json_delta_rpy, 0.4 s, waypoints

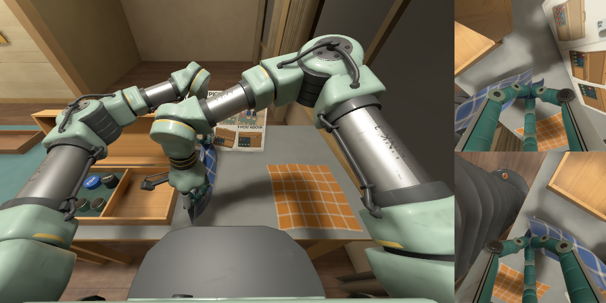R 316 96 979, -10 0 -100, 99 -4 -10, 3, tips 0 -10 144, 8 5 143, -8 4 143. L 566 90 979, 0 0 -100, 100 -4 0, 2, tips 0 9 144, 8 -4 144, -8 -5 144. Base. Head 0 46. Camera 107 1 1391, 69 -1 -72, -1 -100 0

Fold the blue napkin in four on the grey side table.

{"right": {"position": {"x": -0.9, "y": -15.4, "z": -16.3}, "rotation": {"roll": 0.1, "pitch": 0.0, "yaw": 0.0}, "grip": 0.00, "thumb": {"thumb_x": 0.0, "thumb_y": 3.9, "thumb_z": -2.0}, "index": {"index_x": -4.4, "index_y": -2.9, "index_z": -2.1}, "middle": {"middle_x": 4.5, "middle_y": -1.5, "middle_z": -2.3}}, "left": {"position": {"x": -0.7, "y": -15.4, "z": -16.0}, "grip": 0.00, "thumb": {"thumb_x": 0.0, "thumb_y": -3.9, "thumb_z": -2.0}, "index": {"index_x": -5.4, "index_y": 2.6, "index_z": -2.8}, "middle": {"middle_x": 5.9, "middle_y": 3.2, "middle_z": -3.1}}, "base": {"forward": 0.0, "left": 0.1, "turn_left": 0.0}}
